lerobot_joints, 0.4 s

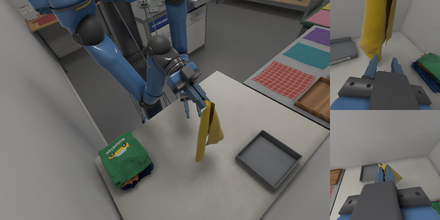R joints -24 23 140 -21 -104 7, 549 -91 414, 86 0 -50, 0 -100 1, 8. L joints -34 -12 131 1 -54 -1, 458 -47 221, 74 -52 -42, -58 -82 0, 40. Torso joints 691. Base. Camera 760 -329 796, -56 28 -78, 61 77 -16
{"right_j1.pos": -24.2, "right_j2.pos": 22.7, "right_j3.pos": 140.1, "right_j4.pos": -21.4, "right_j5.pos": -104.4, "right_j6.pos": 6.8, "right_grip.pos": 8, "left_j1.pos": -34.4, "left_j2.pos": -11.9, "left_j3.pos": 130.9, "left_j4.pos": 1.0, "left_j5.pos": -53.7, "left_j6.pos": -0.8, "left_grip.pos": 43, "t1.pos": 690.8, "forward.pos": 0.0, "left.pos": 0.0, "turn_left.pos": 0.0}

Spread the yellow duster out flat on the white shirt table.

{"right_j1.pos": -24.2, "right_j2.pos": 22.7, "right_j3.pos": 140.1, "right_j4.pos": -21.3, "right_j5.pos": -104.4, "right_j6.pos": 6.8, "right_grip.pos": 7, "left_j1.pos": -33.0, "left_j2.pos": -7.8, "left_j3.pos": 126.3, "left_j4.pos": 5.8, "left_j5.pos": -52.4, "left_j6.pos": -5.3, "left_grip.pos": 39, "t1.pos": 690.8, "forward.pos": 0.2, "left.pos": 0.1, "turn_left.pos": 0.0}
